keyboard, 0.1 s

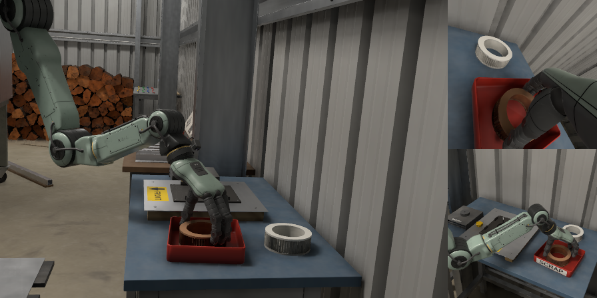R -20 387 1057, 0 100 0, 77 0 -63, 108, tips 19 -7 149, 27 119 151, 5 119 150, -16 117 146. Base. Camera 401, 1 18 98, 100 -7 0

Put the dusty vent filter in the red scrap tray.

> thumb 0 -3 0 index 0 1 -1 middle 0 1 0
